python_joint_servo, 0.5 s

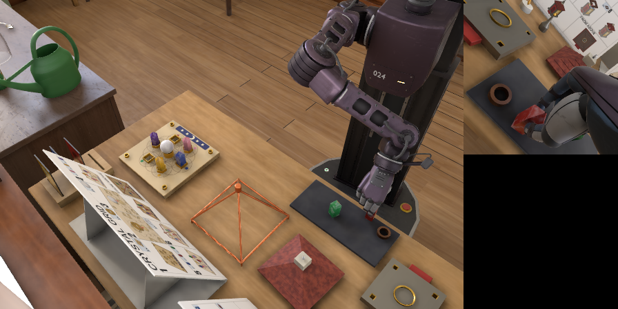R joints 101 -2 -115 104 58 -75 116, 453 120 58, 0 0 -100, 100 1 0, 7, tips 13 24 104, 13 51 105, 6 36 58, -8 34 52, -17 33 47. Torso joints 572. Base. Camera 1073 186 881, -52 -42 -75, -59 81 -5
arm.servo_j([1.771, -0.030, -2.009, 1.817, 1.012, -1.312, 2.018])
arm.gripper.move(0.007)
arm.move_thumb(0.013, 0.024, 0.104)
arm.move_index(0.013, 0.051, 0.105)
arm.move_middle(0.006, 0.036, 0.058)
arm.move_ring(-0.008, 0.034, 0.052)
arm.move_little(-0.017, 0.033, 0.047)
torso.move(0.572)
base.move(0.000, 0.000, 0.000)

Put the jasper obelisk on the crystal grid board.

arm.servo_j([1.997, 0.210, -2.071, 1.966, 1.135, -1.182, 1.902])
arm.gripper.move(0.000)
arm.move_thumb(0.014, 0.039, 0.099)
arm.move_index(0.015, 0.038, 0.100)
arm.move_middle(0.006, 0.036, 0.054)
arm.move_ring(-0.008, 0.033, 0.050)
arm.move_little(-0.017, 0.033, 0.044)
